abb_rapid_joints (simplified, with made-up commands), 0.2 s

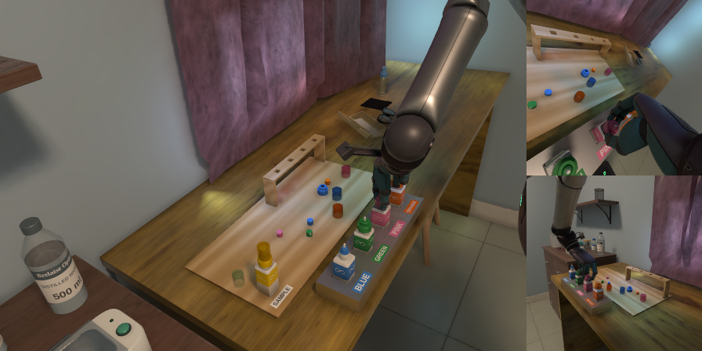R joints 43 72 55 130 62 -84 -26, 402 -44 101, 0 1 -100, 47 -88 -1, 20, tips 15 28 124, 24 63 126, 6 63 125, -9 41 58, -21 41 53. Torso joints 763. Base. Camera 157 647 635, 54 -65 -54, -81 -59 -9
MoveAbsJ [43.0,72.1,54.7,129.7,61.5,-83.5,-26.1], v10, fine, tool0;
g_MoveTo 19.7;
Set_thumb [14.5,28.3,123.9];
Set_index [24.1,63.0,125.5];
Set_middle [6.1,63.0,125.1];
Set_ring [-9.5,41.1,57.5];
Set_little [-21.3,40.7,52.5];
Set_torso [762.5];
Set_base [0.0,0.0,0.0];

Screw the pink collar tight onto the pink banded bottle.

MoveAbsJ [39.6,77.4,60.4,118.1,82.5,-94.8,-7.1], v300, fine, tool0;
g_MoveTo 5.0;
Set_thumb [16.9,43.5,119.8];
Set_index [22.9,55.1,122.6];
Set_middle [5.9,56.3,122.5];
Set_ring [-10.0,41.6,56.5];
Set_little [-21.3,41.5,50.8];
Set_torso [761.3];
Set_base [0.1,0.0,0.0];
